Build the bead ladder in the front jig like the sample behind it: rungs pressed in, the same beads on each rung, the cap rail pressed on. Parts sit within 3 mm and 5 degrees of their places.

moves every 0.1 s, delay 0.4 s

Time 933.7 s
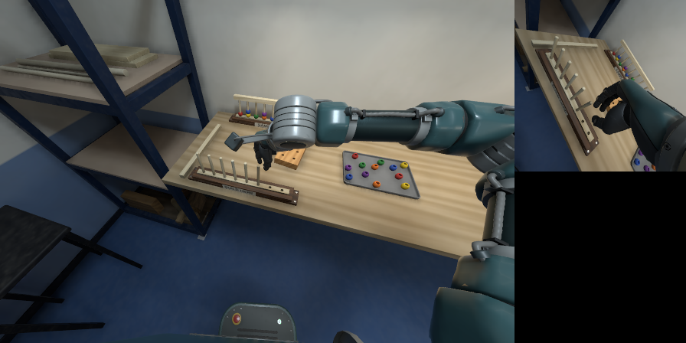C550 R501591335500600500473500596013t514533624i524561625m506561625r490540566l478539559e587538294

hold
hold
hold
R505501511500503500500
R512502525500506500500
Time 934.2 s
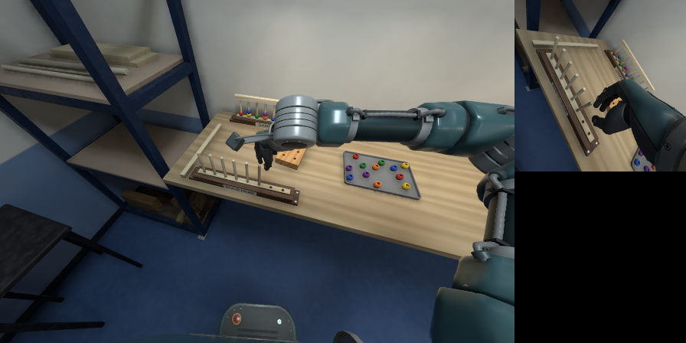C550 R501591335500600500473500596013t514533624i524561625m506561625r490540566l478539559e589538294

R517504536500508500500
R520504542500509500500
R521504545501510500500e497504503
R521504546501510500500e496503504
R521504545501510500500e492504507
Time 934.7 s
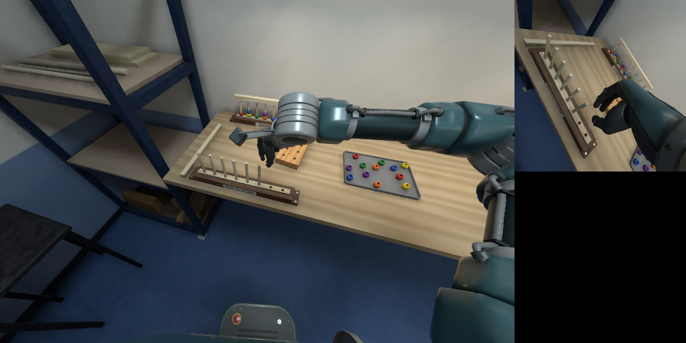C550 R504591340500600500477500597014t514533624i524561625m506561625r490540566l478539559e589539294

R522505545501511500500e491506508
R522504545501511500500e489505509
R521504545501510500500
R521504545501510500500
R521504545501510500500
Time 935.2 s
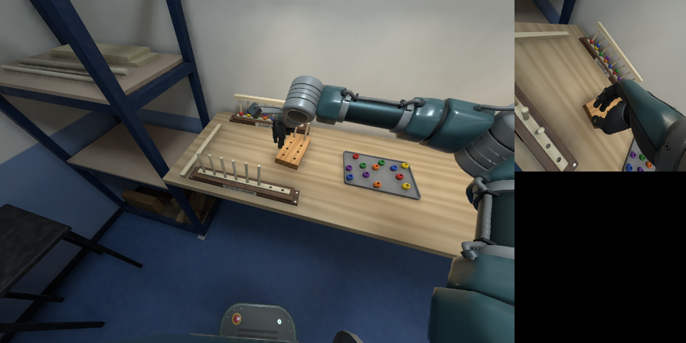C550 R516594364500600499494501600014t514533624i524561625m506561625r490540566l478539559e587541296

R521503546501511500500
R520504545501510499500e472506516
R519503542501509499500e470505515
R517502537501509500500
R513502528501507500500
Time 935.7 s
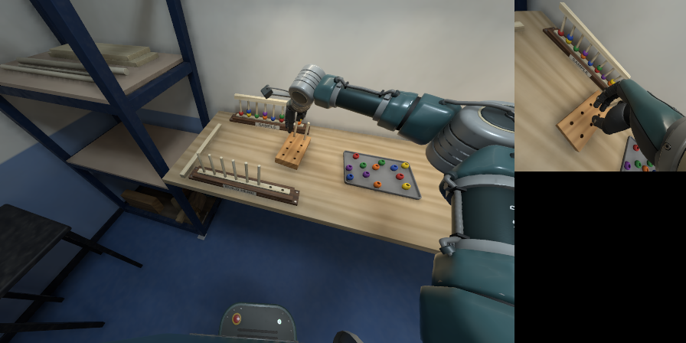C550 R530597391499600499515501599014t514533624i524561625m506561625r490540566l478539559e577545303

R508501518501505500500
R503500508
hold
R499499499
hold
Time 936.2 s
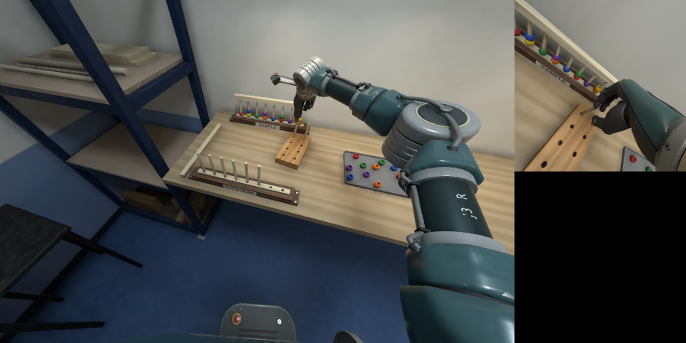C550 R539599409500600499529501596014t514533624i524561625m506561625r490540566l478539559e565548309

hold
R499505500
R500512500
R500518500
R500518499t501502500i500498500m500498500
R499513498t501504500i500495500m500496500
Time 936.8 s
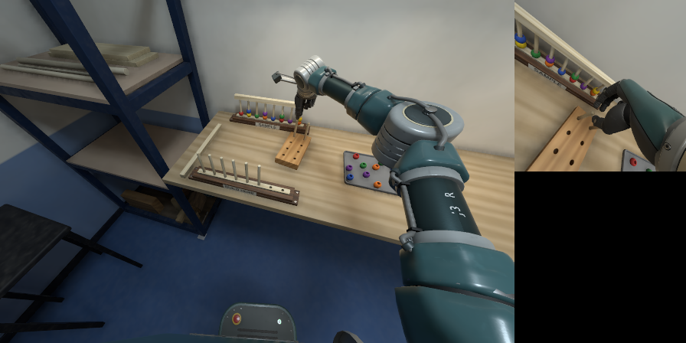C550 R540600411500600500531500595014t514533624i524561625m506561625r490540566l478539559e563548310

R499505498m500496500
Rt500504500i500495500m500495500
Rt500504500i500495500m500495500
Ri500495500m500495500
Rt500501499i500499499m500500499
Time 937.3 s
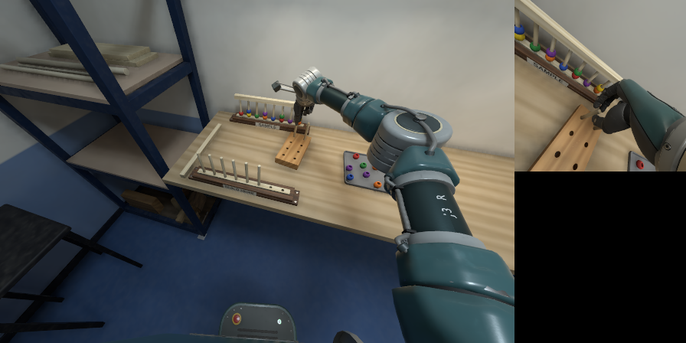C550 R541608412500600500531500595008t515535624i524558625m506559625r490540566l478539559e562553310

Rt500506498i499498499m500499499r500500498l501501499
R499494498i499499499r500500497l501501497
R499486498i499498499m500497499
R499474498i499497499r500500497l500500498
R497468495r500500497l500500498e500483498
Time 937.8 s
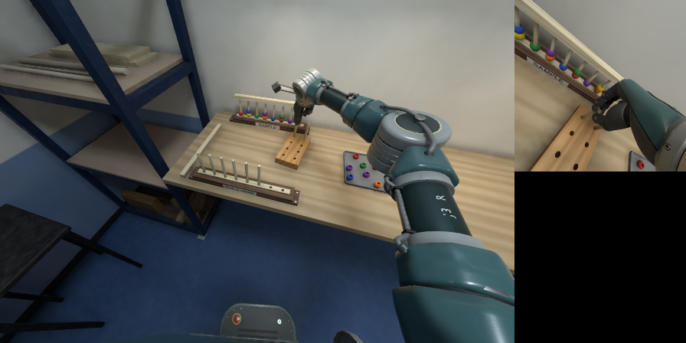C550 R541608412500600500531500595002t515537625i524554626m506555626r490540566l478539559e562553310

R491476480500499500500
R485491462500498499500
R482500451500497499500r500501498l500501499
R481501448500497500500e530494485
R479501448499497500500e525493485
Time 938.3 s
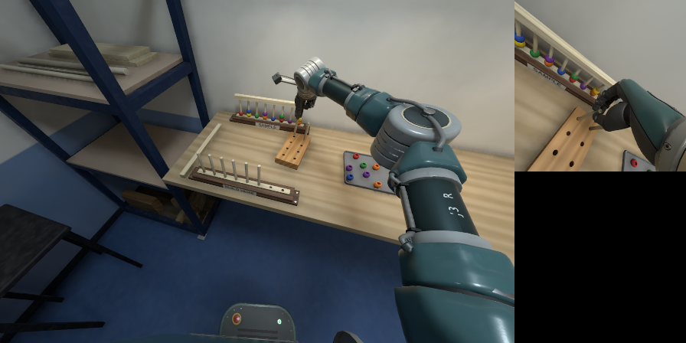C550 R540597411500600500531500595001t515538624i524554625m506555625r490540561l479539555e566546308

R478501449499497500500e520494487
R479501449e517495488
R480501448499498500500e515496489
R479501448499497500500e512497491
R479500449499497500500e509498493
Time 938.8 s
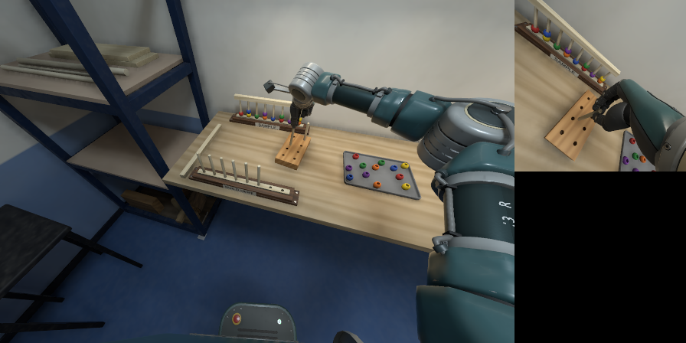C550 R531597389500600501527499596001t515538624i524554625m506555625r490541559l479540554e579543302

R479500449499497500500e505496495
R479501449500497500500
R480501452
R482500457499498500500
R485500467499498500500
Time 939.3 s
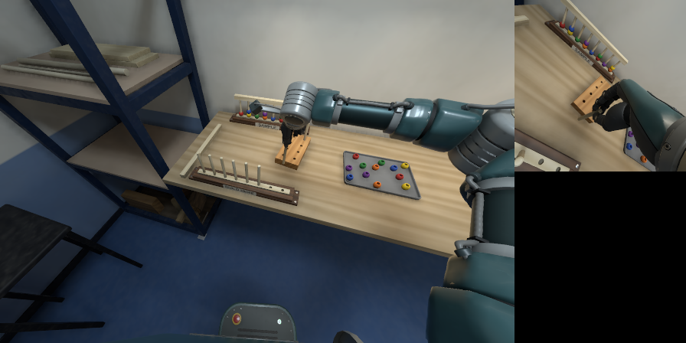C550 R521597362500600501522499597001t515538624i524554625m506555625r490541559l479540554e586541296

R489500477
R494500488499499500500
R498500495
hold
hold
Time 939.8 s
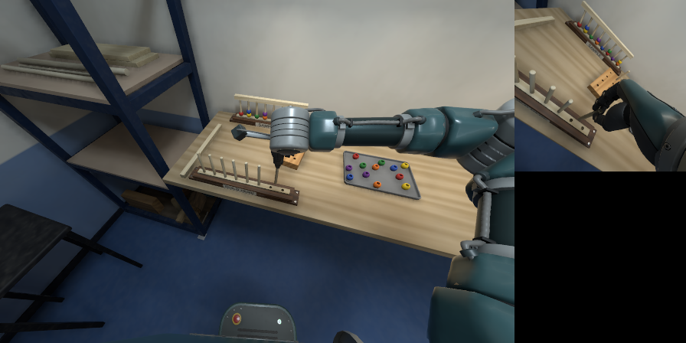C550 R511597340500600501518499598001t515538624i524554625m506555625r490541559l479540554e587540296

R493505505e494499504
R489509509
R490509508
R496507503
R499507499
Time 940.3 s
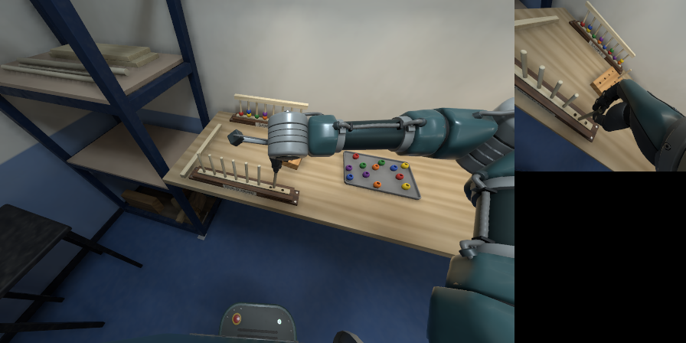C550 R510597337500600500518500598001t515538624i524554625m506555625r490541559l479540554e586540296

R500507498
R499505498
hold
hold
hold
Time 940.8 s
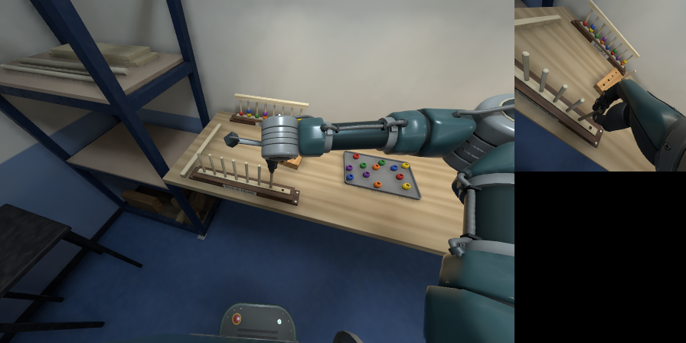C550 R508601340500600500518500598001t515538624i524554625m506555625r490541559l479540554e583541299

R499511498505500499500
R499520497510500498500
R499524496512500498500
R499524496512500498500
R499524496512500498500
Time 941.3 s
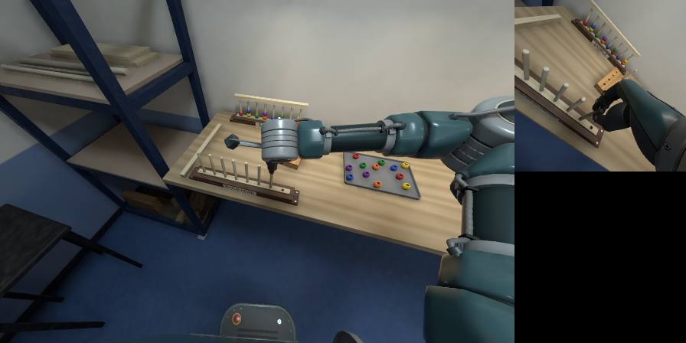C550 R508603340500600501518499598001t515538624i524554625m506555625r490541559l479540554e583541299

R499524496511500498500e493516506
R499521497507500499500e496513504
R499518498e497512502
R500517499e499509501
R499518499t500504499i500499500
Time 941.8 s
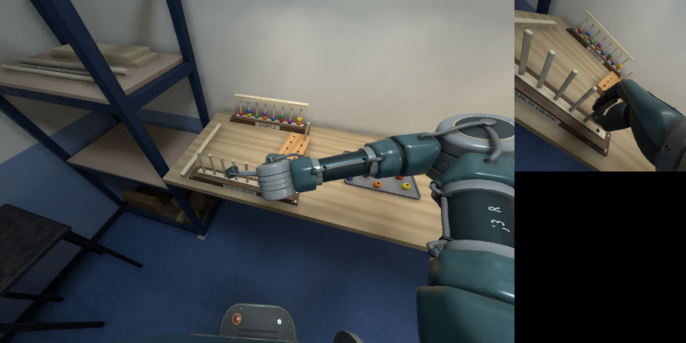C550 R508614340504598522518478596001t515538624i524554625m506555625r490541559l479540554e581549301

R499520499t500501500m500499500
R500523498t500499500i500501500m500501500
R500523498i500502500m500502500
Rt500499500i500503500m500502500
Rt500498500i500503500m500503500
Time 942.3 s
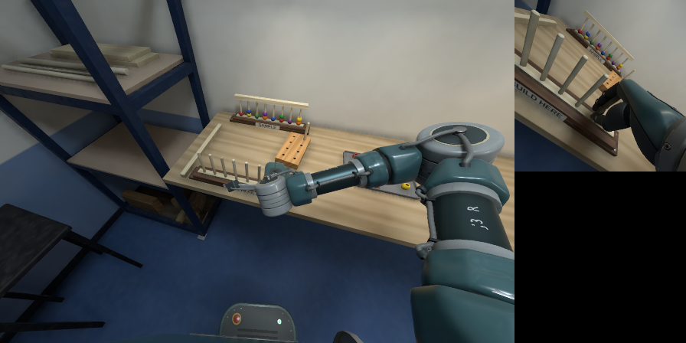C550 R508622340504596527518473595002t515537624i524553625m506555625r490541559l479540554e579555304

Rt501497500i500504500m500503500
Ri500504500m500503500
Rt500499500
hold
Rt500501500
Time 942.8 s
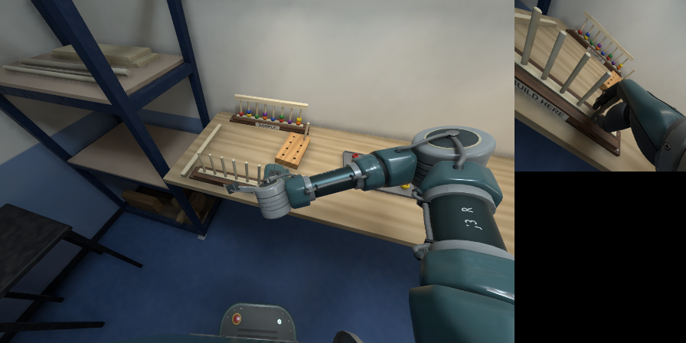C550 R507623341504596528518472594008t515535624i524557625m506559626r490541559l479540554e579556305

R502512498m500501499
R502501498
R501487499
R500470499i499499500m500499500e505480496
R499458498498500500500e505470495
R499455499494500501500t500499500i500501500r500500502l500499502e508469492
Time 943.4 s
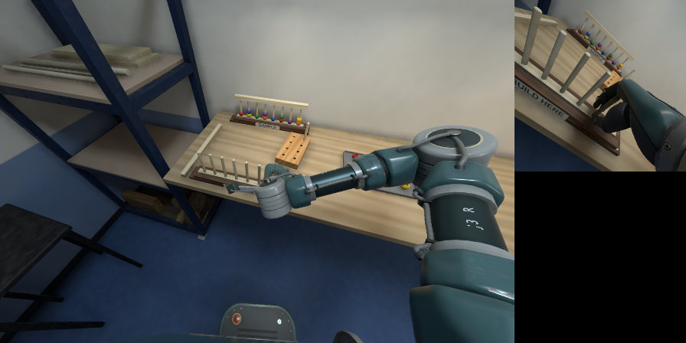C550 R508622340504596527518473595012t515534624i524560625m506561625r490541559l479540554e579556304

R500459502488500501500r500498503l500499504e510473490
R501465504484500502500i501501500r500498503e508479490
R506472513485500503500r500499503l501499502e510483489
R514481525489501502500l500500502e512492490
R522491536494502501500r500500502l500500502e511501492
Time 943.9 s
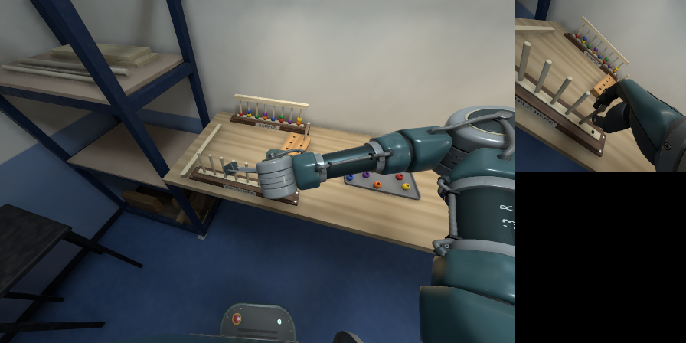C550 R508606339503598520518480596012t515534624i523560625m506561625r491541560l478540555e582546301

R526499542498503500500e509507495
R528503544500503500500r500501501e506507497
R527504544501503500500r499501501e503506499
R527503544
R527503544501502500500
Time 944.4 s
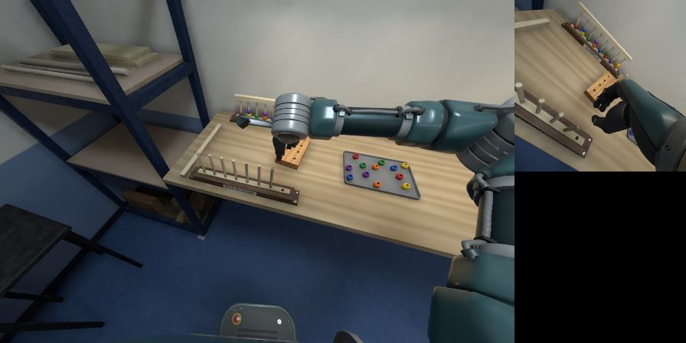C550 R515595351500600500520500598012t515533624i524561625m506561625r491539564l478539559e586539296

R528503544501503500500
R527503544501503500500
R527503544501503499500e488504509
R527503544501503499500
R525502543501503500500
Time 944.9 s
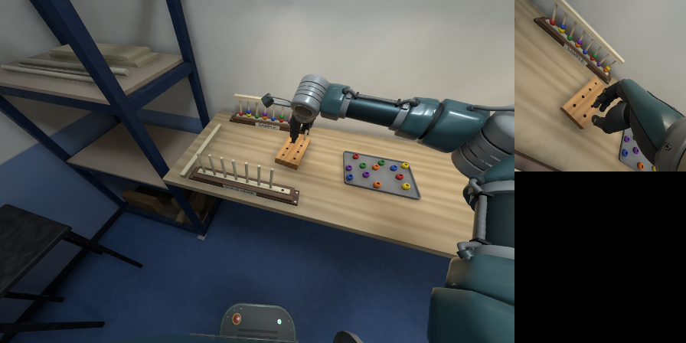C550 R531597374500600499524501597012t515533624i524561625m506561625r490540566l478539560e588542295

R524502540
R519502532501502500500
R513501522
R506500512
hold
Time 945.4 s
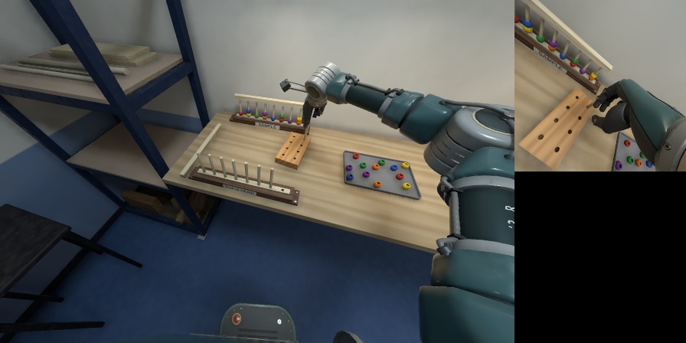C550 R546599397499600499529501596012t515533624i524561625m506561625r490540566l478539560e581545301

hold
R499501498
R499508499
R499516499
R499518499e497507503
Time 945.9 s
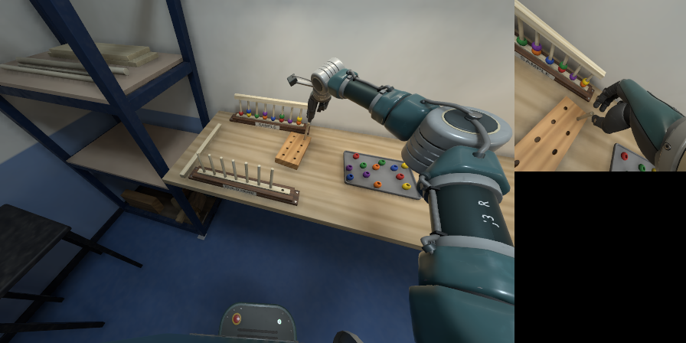C550 R552599406499600500530500595012t515533624i524561625m506561625r490540566l478539560e575548304

R499515499t500503500i500497500m500498501
R499509498t500505500i500495500m500496501
R499505498t500505500i500495500m500495500
Rt500505500i500494500m500494500
Rt500503500i500494500m500494500
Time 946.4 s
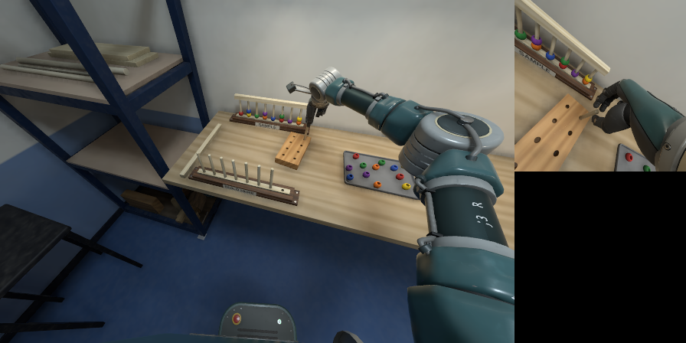C550 R552606406500600500531500595012t515533624i524561625m506560625r490540566l478539560e575550305

Rt500502499i499499499m500499499
Rt500507497i499498498m500498497r500500499l501500498
R499499498i499499499m500499498r500500497
R498493498i499497499m500497499l501500497
R499486498i499496499r500500497
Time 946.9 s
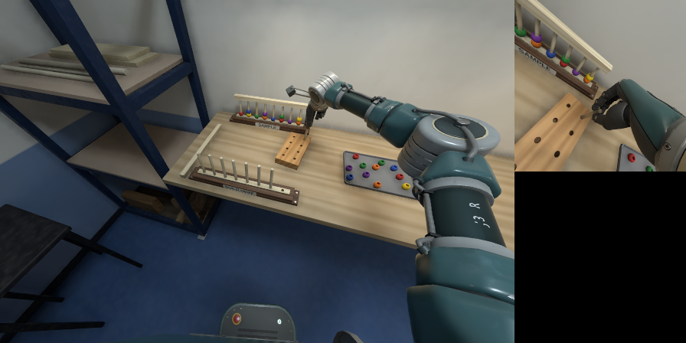C550 R552608406500600500531500595002t515537625i524554626m506554626r490540566l478539560e575551305

R499477499t500505499r500500497l500500498
R498472496l500500498
R492479481
R486492464500498499500t501506498i499497499r500501499l500501498e523490486
R482500454e527493482
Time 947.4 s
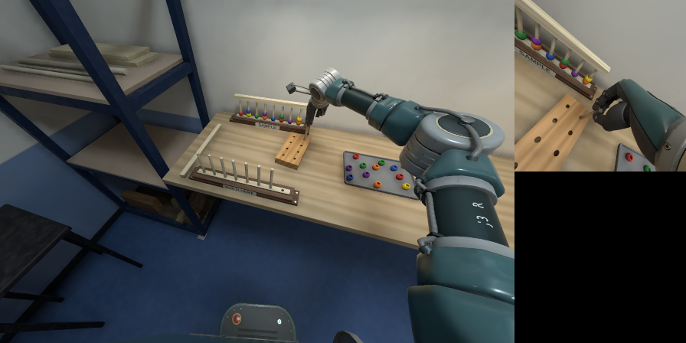C550 R552605406500600500531500595001t515539624i524555626m506555625r490540562l479539557e575550305

R480501451499497500500e525495482
R479501450499497500500r500501499e522496483
R479501450499497500500e519496484
R479501450500497500500e517497485
R479501449e514498487
